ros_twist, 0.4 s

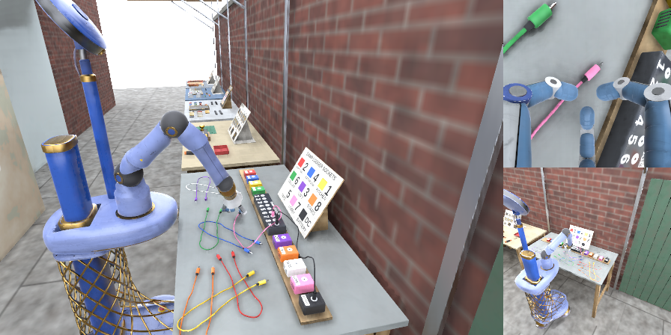R 508 51 885, 27 51 -82, 96 -5 29, 25, tips 0 -20 133, 18 10 133, -18 10 133. Base. Camera 344 -1199 1618, 17 91 -38, 98 -19 -2

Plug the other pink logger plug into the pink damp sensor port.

twist: {linear: {x: 0.015, y: 0.023, z: -0.026}, angular: {x: 0.00, y: 0.00, z: 0.05}}
gripper: {position: 0.025}
thumb: {thumb_x: 0.000, thumb_y: 0.000, thumb_z: 0.000}
index: {index_x: 0.000, index_y: 0.000, index_z: 0.000}
middle: {middle_x: 0.000, middle_y: 0.000, middle_z: 0.000}
cmd_vel: {linear: {x: 0.000, y: 0.000}, angular: {z: 0.000}}
